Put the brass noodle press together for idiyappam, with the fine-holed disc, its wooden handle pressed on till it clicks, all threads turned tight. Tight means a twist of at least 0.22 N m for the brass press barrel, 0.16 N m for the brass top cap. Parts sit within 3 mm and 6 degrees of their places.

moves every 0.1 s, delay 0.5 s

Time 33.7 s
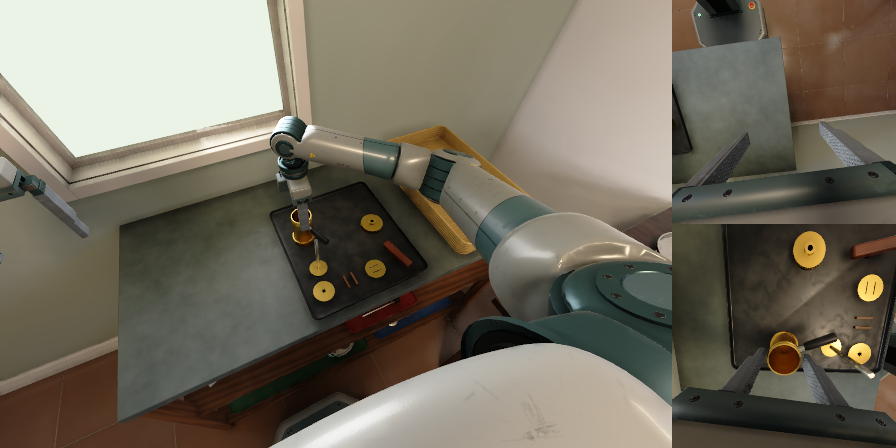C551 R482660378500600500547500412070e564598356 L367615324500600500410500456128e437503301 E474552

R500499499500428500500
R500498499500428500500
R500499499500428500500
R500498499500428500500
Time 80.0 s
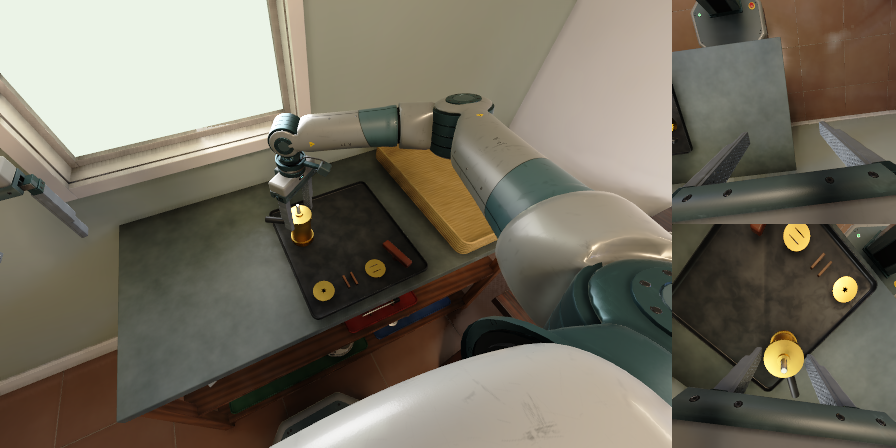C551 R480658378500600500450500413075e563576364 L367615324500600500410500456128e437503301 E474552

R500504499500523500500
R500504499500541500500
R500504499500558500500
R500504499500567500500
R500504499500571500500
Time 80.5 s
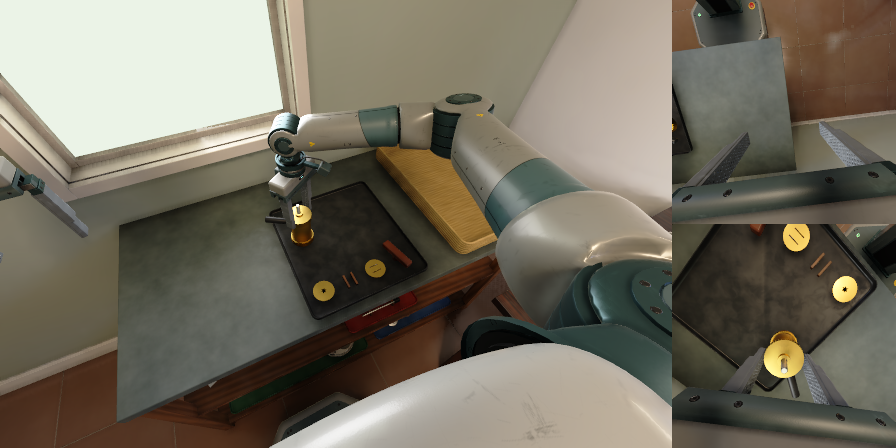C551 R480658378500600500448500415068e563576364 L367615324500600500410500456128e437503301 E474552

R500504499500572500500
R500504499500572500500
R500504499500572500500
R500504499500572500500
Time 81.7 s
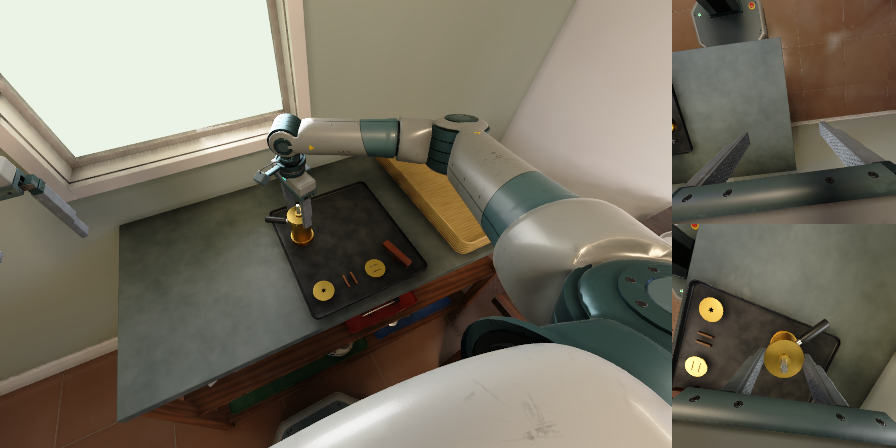C551 R480658379500600500454500589068e563585361 L367615325500600500410500456128e436503301 E474552

R500504499500572500500
R500503499500572500500
R500503499500572500500
R500503499500572500500
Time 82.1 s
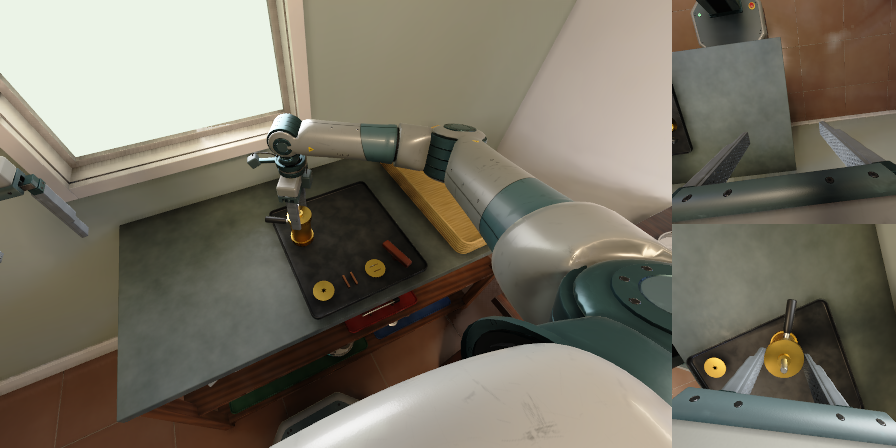C551 R480658379500600500531500595068e563590360 L367615325500600500410500456128e436503301 E474552

R500503499500572500500
R500503499500572500500
R500503499500572500500
R500503499500572500500
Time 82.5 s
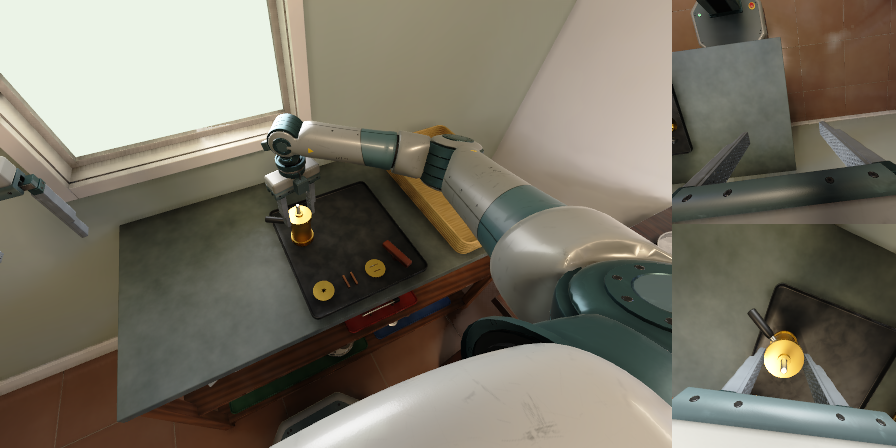C551 R480658378500600500590500545068e563594358 L367615325500600500410500456128e436503301 E474552

R500503499500572500500e492523488
R500503499500569500500
R500503499500563500500
R500503499500549500500
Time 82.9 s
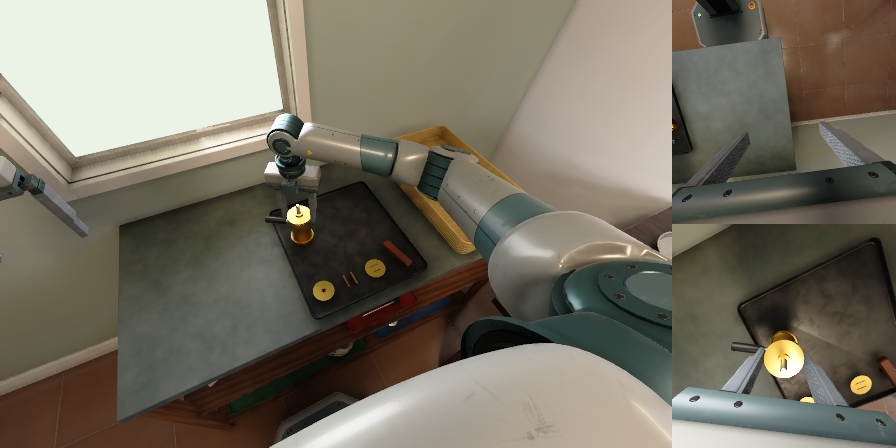C551 R480659378500600500595500467068e562599356 L367615325500600500410500456128e437503301 E474552

R500503499500531500500
hold
hold
hold
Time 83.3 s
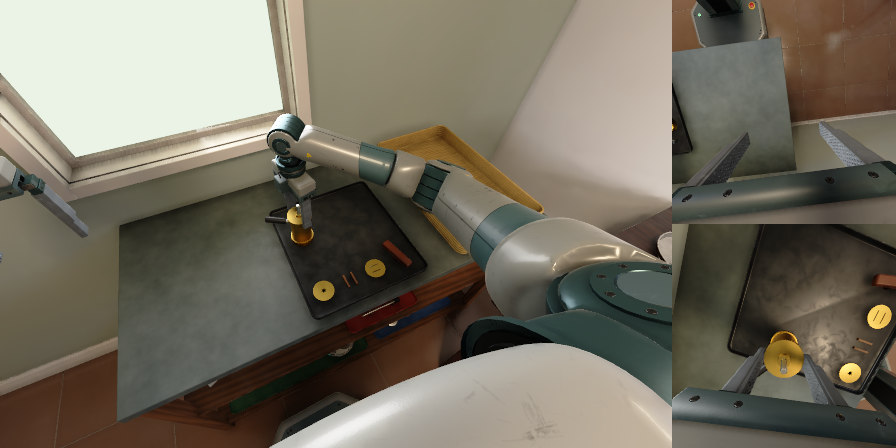C551 R480659378500600500546500411068e560606352 L367615325500600500410500456128e437503301 E474552

hold
R500501499500500500512
R500500499500497500500
R500499499500479500500
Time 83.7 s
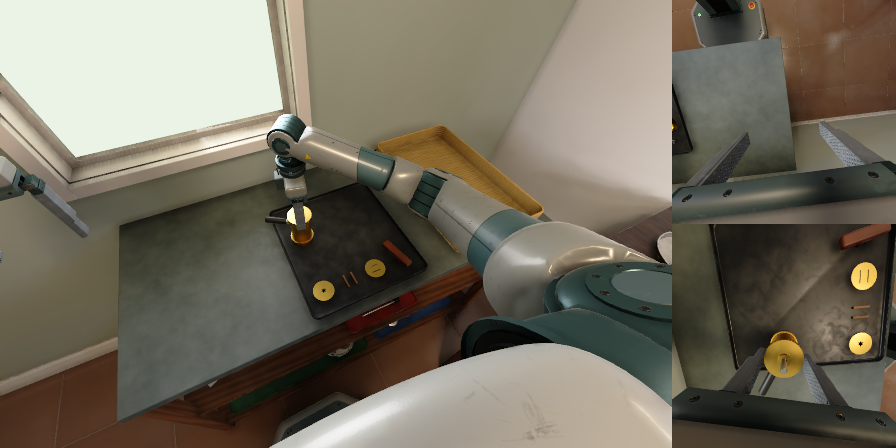C551 R480659378500600500521500402068e559608351 L367615325500600500410500456128e436503301 E474552

R500497499501459500500
R501497499501443500500
R501498498500437500500
R500499499500435500500
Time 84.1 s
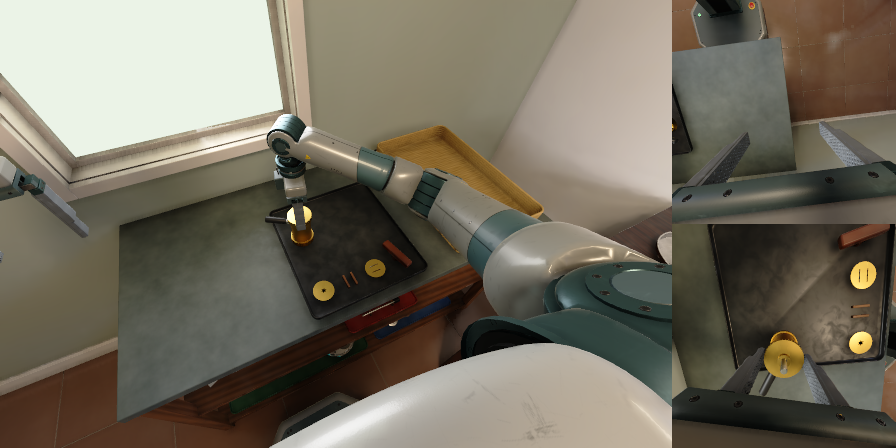C551 R480659378500600500521500402080e559608351 L367615325500600500410500456128e437503301 E474552

R500499499500434500500
R500499500500433500500
R500498499500433500500
R500498499500434500500
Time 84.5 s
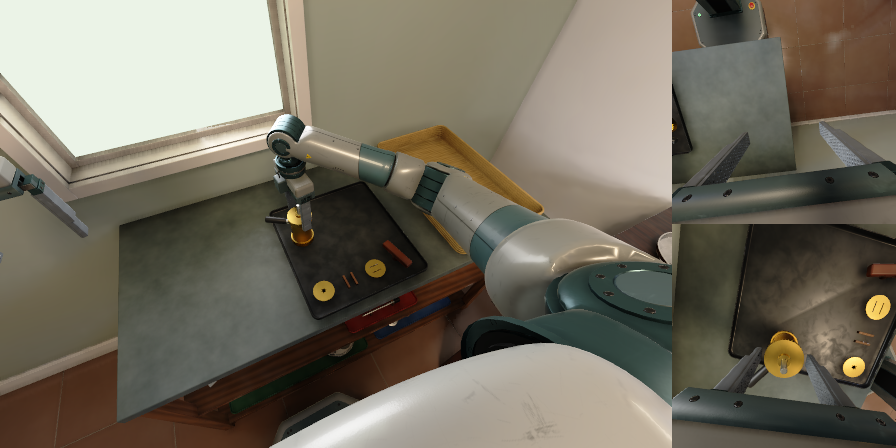C551 R480659378500600500567500425080e561604353 L367615324500600500410500456128e437503301 E474552

R500499498500434500500
R500499499500434500500
R500499499500433500500
R500498499500433500500
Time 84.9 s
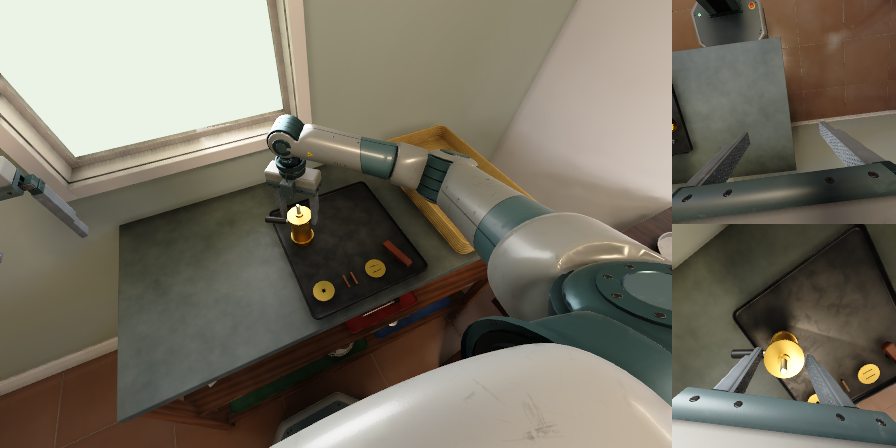C551 R480659378500600500599500490080e562598356 L367615324500600500410500456128e437503301 E474552

R500499499500433500500
R500499499500434500500
R500499499500434500500
R500499499500434500500
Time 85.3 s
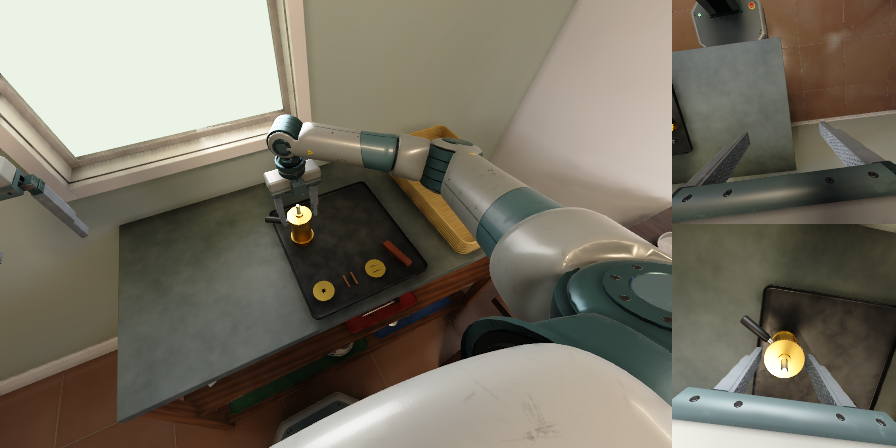C551 R480659378500600500580500560080e563593358 L367615324500600500410500456128e437503301 E474552

R500498499500437500500
R501499498499454500500
R500498499500474500500
hold
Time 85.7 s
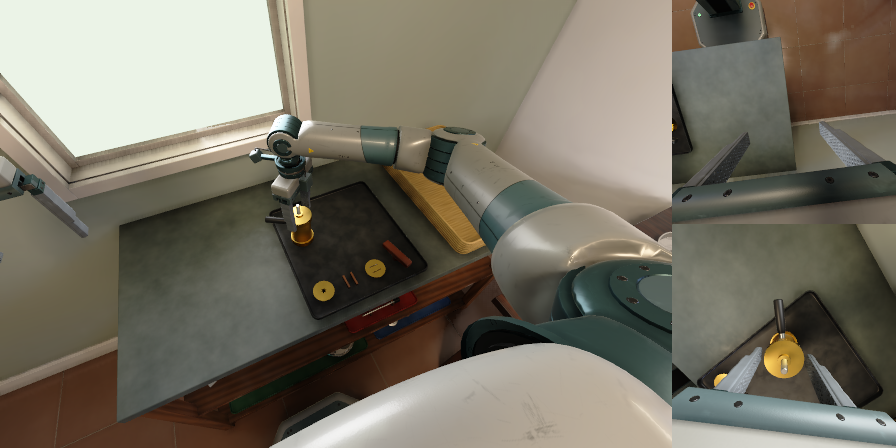C551 R480659378500600500519500598080e563589360 L367615324500600500410500456128e437503301 E474552

hold
hold
hold
R500499499500500500460
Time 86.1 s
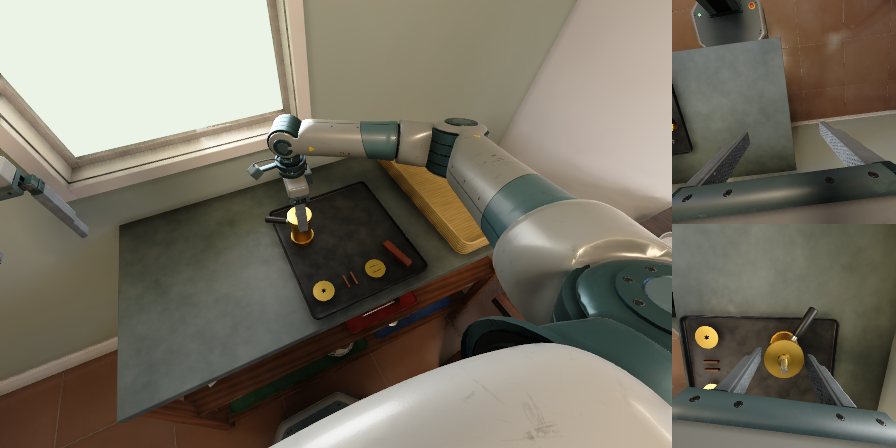C551 R480659378500600500463500593080e564586361 L367615324500600500410500456128e437503301 E474552

R500499499500500500460
R500499499500500500460
R500499499500500500490
R500501499500503500490
R500503499500508500490
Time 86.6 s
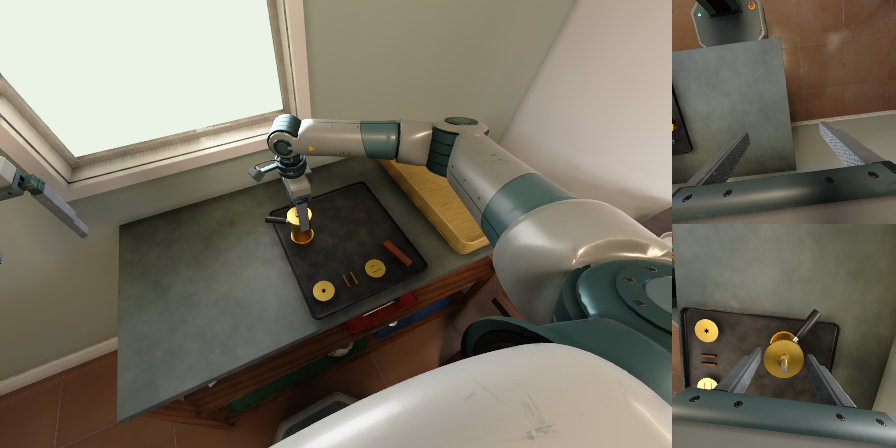C551 R480659378500600500461500592069e564586361 L367615324500600500410500456128e437503301 E474552

R501505499500521500500
R501506499500538500500
R501506499500551500500
R501507499500559500500
R501507499500562500500
R501507499500563500500
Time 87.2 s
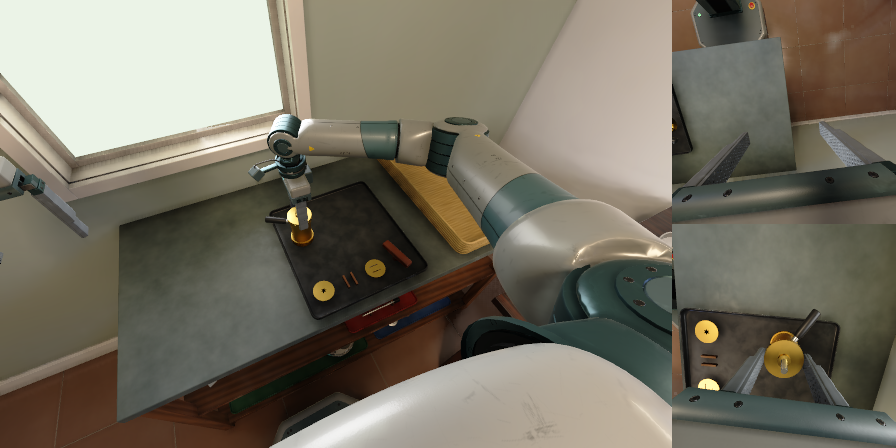C551 R480659378500600500465500594069e564586361 L367615324500600500410500456128e437503301 E474552

R501507499500563500500
R501507499500563500500
R500507498500563500500
R500506498500563500500
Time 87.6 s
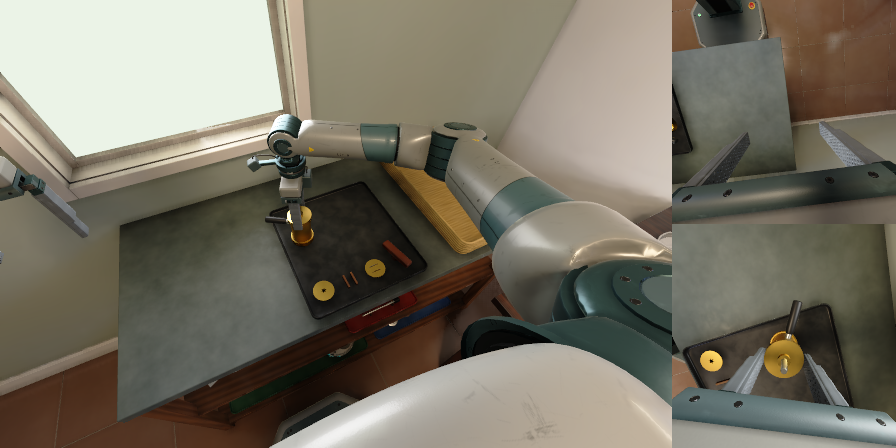C551 R480659379500600500518500598069e563589360 L367615325500600500410500456128e436503302 E474552

R500506498500562500500
R500506498499558500500
R500506498499555500500
R500506498500553500500
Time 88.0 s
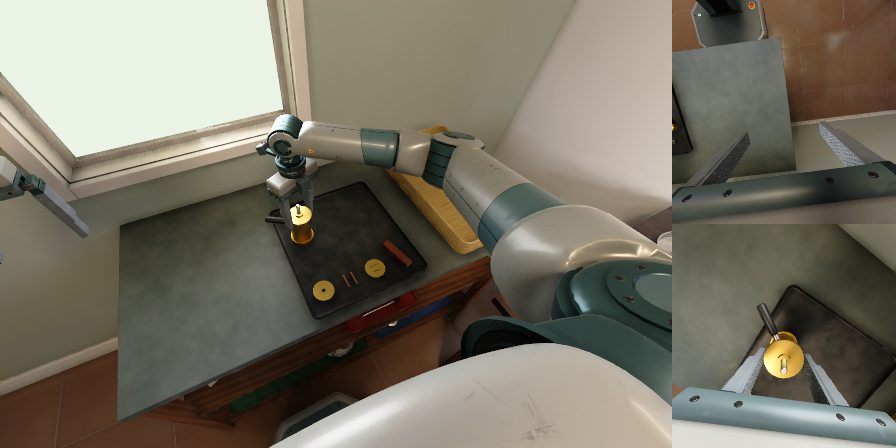C551 R480659379500600500577500564069e563594359 L367615325500600500410500456128e436503302 E474552

R501506498500549500500
R501506498500544500500
R501506498500533500500
R501505499500520500500
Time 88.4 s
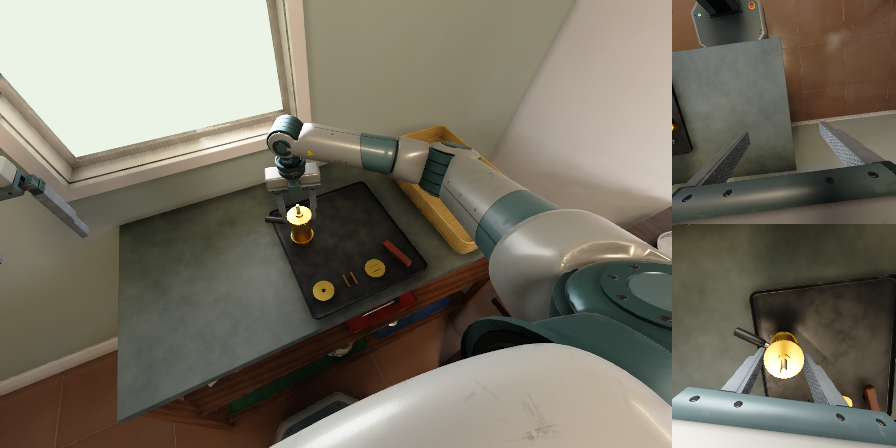C551 R480659379500600500600500503069e562598357 L367615325500600500410500456128e436503302 E474552

hold
hold
R501504498
hold
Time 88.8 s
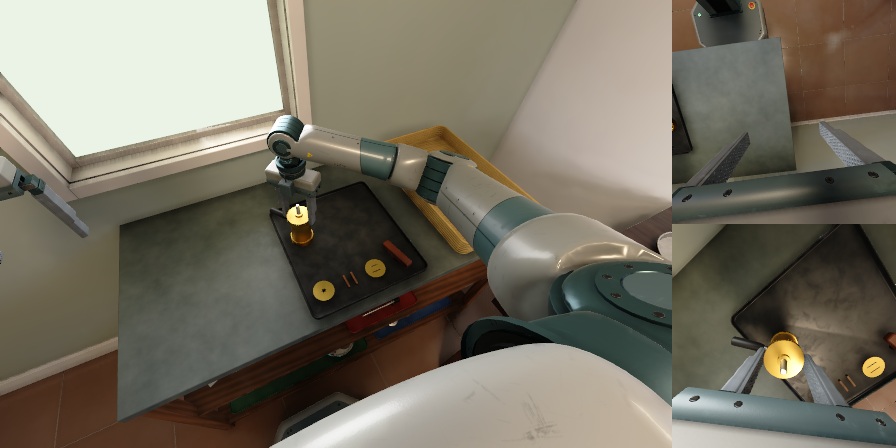C551 R480659379500600500588500453069e561601355 L367615325500600500410500456128e437503301 E474552

R501503498500501500512
R501499498
R501495498499497500500
R500492498499478500500
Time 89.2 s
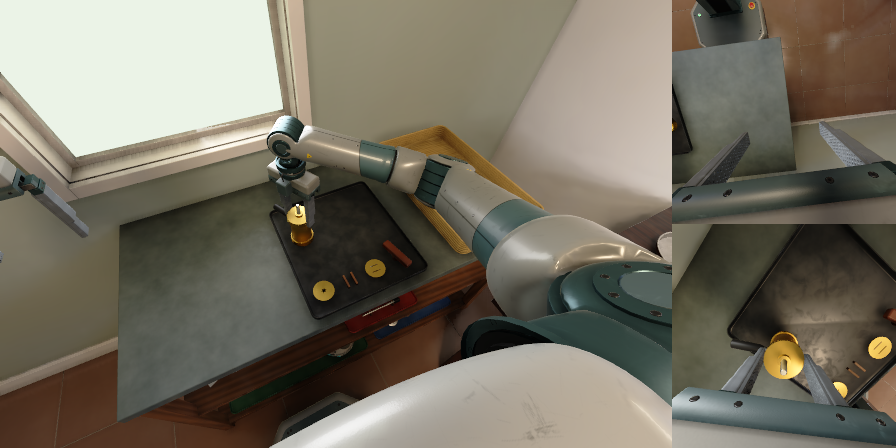C551 R480660379500600500582500443068e561602355 L367615325500600500410500456128e437503301 E474552

R500489498500455500500
R500488499500437500500
R500490499500429499500
R500491499500426499500
R500491499500429500500
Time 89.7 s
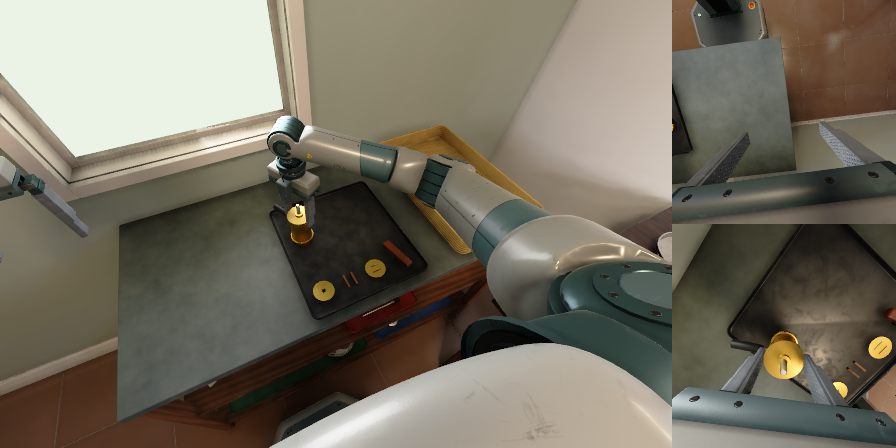C551 R480659378500600500585500447080e562601354 L367615324500600500410500456128e437503301 E474552

R500493499500448500500
hold
R500498499500489500500
hold
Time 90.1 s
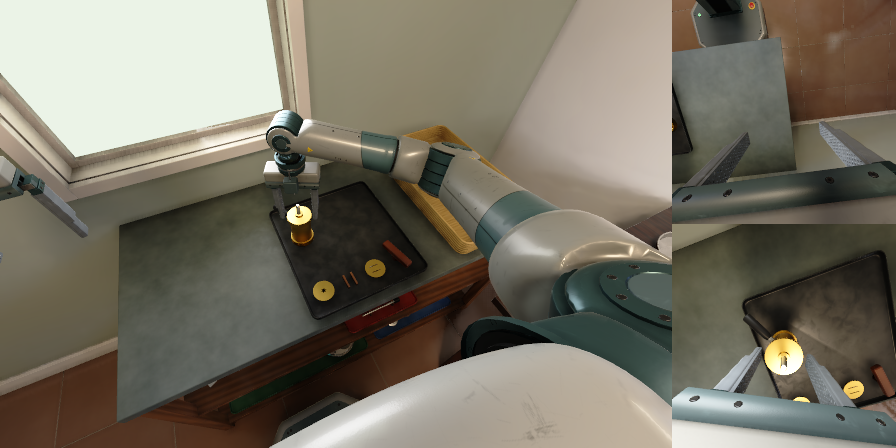C551 R480656378500600500599500517080e562595358 L367615324500600500410500456128e437503301 E474552

hold
hold
R500499498500500500464
hold
